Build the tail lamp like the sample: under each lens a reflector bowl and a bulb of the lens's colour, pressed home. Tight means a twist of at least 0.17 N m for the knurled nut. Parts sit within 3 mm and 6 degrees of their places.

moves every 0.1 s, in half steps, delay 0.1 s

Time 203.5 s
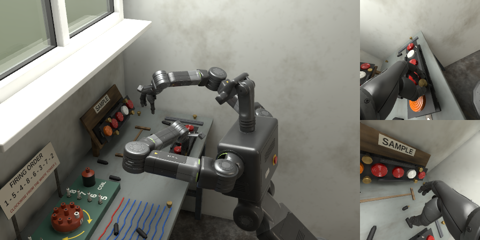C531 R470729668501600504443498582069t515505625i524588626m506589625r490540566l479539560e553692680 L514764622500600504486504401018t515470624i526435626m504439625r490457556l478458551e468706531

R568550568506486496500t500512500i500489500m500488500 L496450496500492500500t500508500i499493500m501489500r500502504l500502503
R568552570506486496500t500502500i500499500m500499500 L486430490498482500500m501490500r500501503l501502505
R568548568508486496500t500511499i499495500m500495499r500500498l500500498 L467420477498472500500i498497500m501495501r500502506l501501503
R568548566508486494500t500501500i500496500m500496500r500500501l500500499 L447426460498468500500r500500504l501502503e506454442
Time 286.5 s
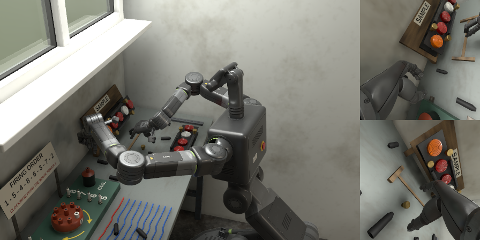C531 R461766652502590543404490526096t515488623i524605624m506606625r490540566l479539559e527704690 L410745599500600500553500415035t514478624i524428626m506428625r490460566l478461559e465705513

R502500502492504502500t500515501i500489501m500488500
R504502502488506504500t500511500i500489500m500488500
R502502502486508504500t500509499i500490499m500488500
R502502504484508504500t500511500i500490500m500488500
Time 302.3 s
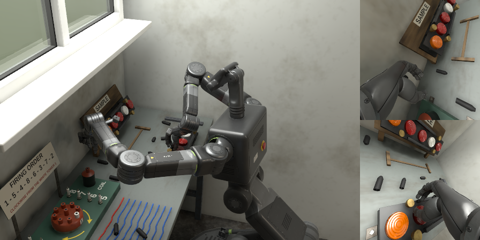C531 R498764633497600503441495581025t515526624i524567625m506566624r490540566l479539559e527687682 L411744599500600500553500415035t514478624i524428626m506428625r490460566l478461559e465704514

R496498434t514503501
R547498477500496500500t513507500
R579498532500496500500t503502500
R558498568500494500500t498498501
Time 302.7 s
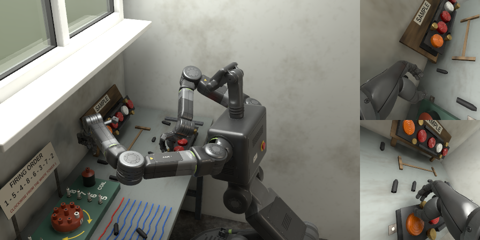C531 R495764622497600503439495579025t517529624i524567626m507570626r490540566l479539559e522688673 L409745598500600500553500415035t514478624i524428626m506428625r490460566l478461559e465705514

R512502566t496497501m498491498
R457500519500496500500m500497499
R427500466500496498500t499500500
R454500435500494498500m500502501
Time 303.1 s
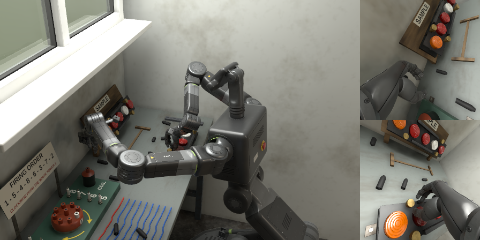C531 R498764633496600503436495577025t515526625i524567626m506565624r490540566l479539559e528688683 L411744599500600500553500415035t514478624i524428626m506428625r490460566l478461559e465704514

R500498436500496502500t511506500
R551498483500496502500t507506499
R577498538500496502500t502501500
R554500570500496500500
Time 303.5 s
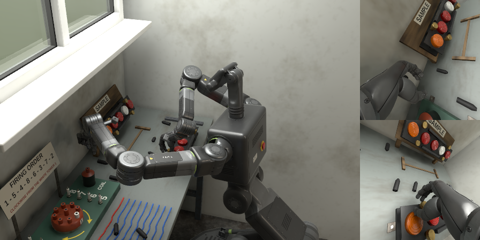C531 R495764622497600503433495574023t517530624i524567626m507570626r490540566l479539559e523688675 L409745598500600500553500415035t514478624i524428626m506428625r490460566l478461559e465705514

R508502566500496498500t498496501m499491498
R455500517500496500500t498498500m500498500
R429500464500496500500t499500500
R463504453500496500500m500503501
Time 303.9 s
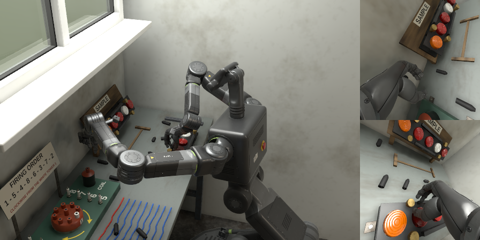C531 R498764633496600503431495572025t515526625i524567626m506564624r490540566l479539559e528688684 L411744599500600500553500415035t514478624i524428626m506428625r490460566l478461559e465704514

R513502478t510506500
R534502503t507508499m500501500
R524498507t502502500
Rt499500500
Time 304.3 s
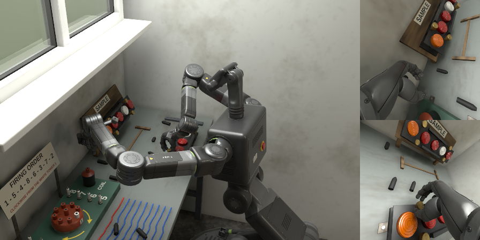C531 R496765627497600503430495571025t516527624i524567626m506567625r490540566l479539559e525689680 L410745598500600500553500415035t514478624i524428626m506428625r490460566l478461559e465705514

Rt499499500
hold
hold
Rt500502500i500497500m500498500
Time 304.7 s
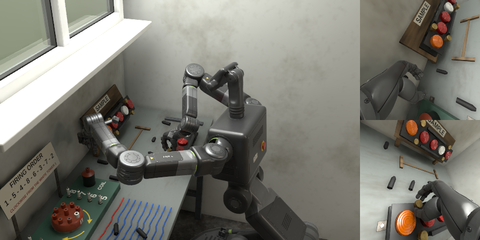C531 R496765627496600503430495571026t515526624i524567626m506567625r490540566l479539559e525689680 L410745599500600500553500415035t514478624i524428626m506428625r490460566l478461559e465704514

R504498502t500505500i500494500m500495500
Ri500494500m500495500
Rt500504500i500494500m500495500
Rt500504499i500497499m500498499
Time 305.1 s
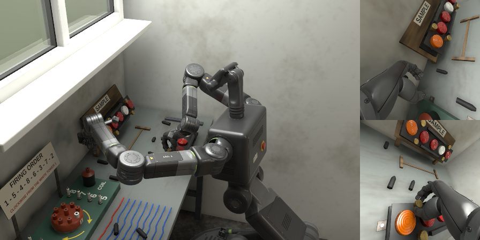C531 R497765627496600503430495571019t515529625i524563626m506564626r490540566l479539559e525689680 L410745599500600500553500415035t514478624i524428626m506428625r490460566l478461559e465704514

Rt501517495i498492497m500493497r500500498l500500498
Rt503528488i497487494m499487493r500500497
Rt503533485i497484493m499485492r500500497l500500497
R502498502500502500500t503532486i497483494m499484493r500500497
R502496502500518500500m500484493r500500497l501501498
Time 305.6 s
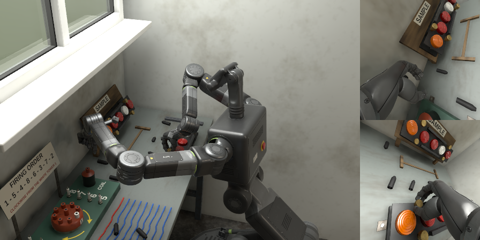C531 R497765627497600503430496571014t516532624i523560625m505562625r490540563l479539557e525689680 L410745599500600500553500415035t514478624i524428626m506428625r490460566l478461559e465704514

R502498502500540500500r500500497l501501498e483502469
R504498502500554500500r500500497l500501498
R504498502500558500500
R506498502500558500500t507532486i498485494m499483492r500501497l500500498e479534479
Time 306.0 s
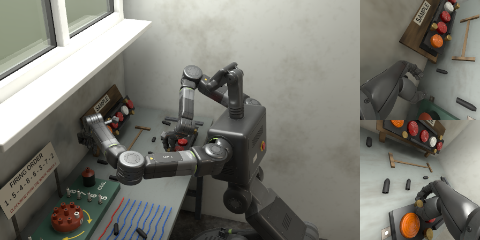C531 R496765627497600503451496587014t512532624i523559625m507563625r490540560l479540554e523689676 L410745599500600500553500415035t514478624i524428626m506428625r490460566l478461559e465705514

R506498502500558498500e478548485
R506498502500558498500t510532486i497487494m498482491r500501498l500501498
R506498502500558498500
R508498502502558500500
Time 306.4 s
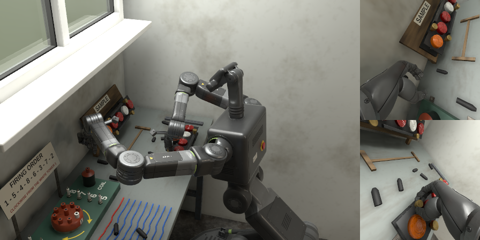C531 R496765627499600504489496599013t510532623i524558625m505563625r490541557l478541552e519696672 L410745599500600500553500415035t514478624i524428626m506428625r490460566l478461559e465704514

R508498502500558500500t513531486r499501499
R508496500500548500500
R508496500500534498500
R504498500500490500500
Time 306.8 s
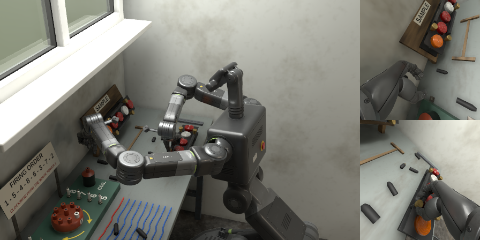C531 R496765627500600504523496597013t509533623i524559625m504563625r490542556l478542551e517699669 L410745599500600500553500415035t514478624i524428626m506428625r490460566l478461559e465704514

Rt515531486i497485494m501483492r500501499l500500499
hold
R502498502500502500500
hold
